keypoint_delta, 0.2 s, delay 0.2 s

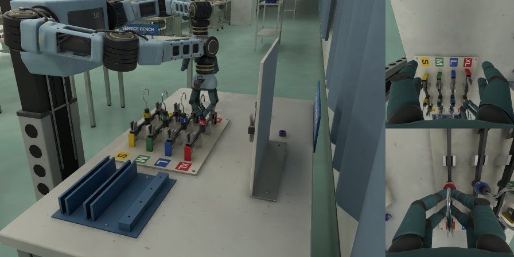R 40 417 1099, 0 100 -5, -95 2 32, 0, tips 19 -8 130, 19 8 130, -19 5 131, -19 -7 131. L 29 326 1346, 0 100 0, 95 0 -31, 112, tips 18 66 131, 19 -66 131, -19 -66 131, -19 66 131. Base. Camera 523, 0 40 92, 100 0 0

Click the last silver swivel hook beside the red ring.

R502491497495500505504499502t500508497i500488495m500486493r500514493 L503501499500501501500500501i500500500m500500500r500500500 B500500500
